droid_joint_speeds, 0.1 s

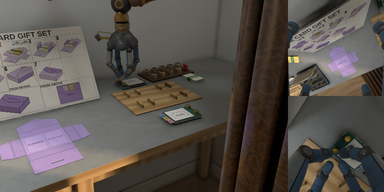R joints 21 87 -109 72 -87 71 -39, 798 -89 71, 0 0 -100, -1 -100 0, 23, tips 0 -22 179, 21 0 179, 0 21 179, -21 0 179. L joints -41 102 82 84 -98 -97 64, 773 241 405, 4 -2 -100, 32 -95 3, 195, tips 0 110 179, 110 0 179, 0 -110 179, -110 0 179. Torso joints 366. Camera -255 396 470, 80 -44 -40, -48 -87 0

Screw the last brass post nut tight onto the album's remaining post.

[-0.02, 0.00, 0.01, -0.03, 0.01, 0.01, -0.02, 0.88, 0.000, 0.000, 0.000, 0.000, 0.000, 0.000, 0.000, 0.000, 0.000, 0.000, 0.000, 0.000, 0.00, 0.00, 0.00, 0.00, 0.00, 0.00, 0.00, 0.00, 0.000, 0.000, 0.000, 0.000, 0.000, 0.000, 0.000, 0.000, 0.000, 0.000, 0.000, 0.000, 0.000]
